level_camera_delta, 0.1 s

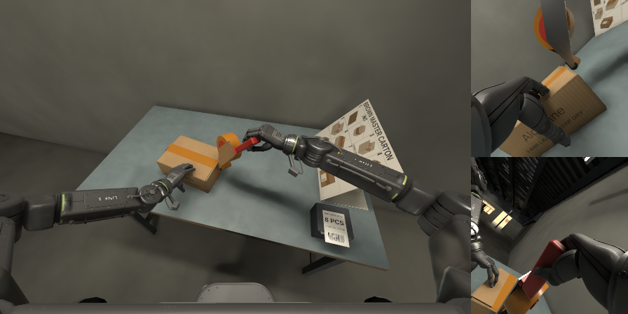R 39 399 393, -73 61 29, -55 -79 28, 13, tips 23 23 104, 17 52 105, 4 45 103, -8 36 47, -18 35 43. L -197 615 395, 18 89 41, -37 45 -82, 81, tips 13 10 103, 18 -87 105, 3 -90 105, -11 -90 102, -23 -88 85. Base. Head 0 50. Camera 706, 0 77 64, 100 0 0

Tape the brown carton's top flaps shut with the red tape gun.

R514501488508501509487t487538480i499479491m500491496r500500500l500500500 L499507499497500501490t500500500i500512502m500509502r500500500l500500500 B500500500
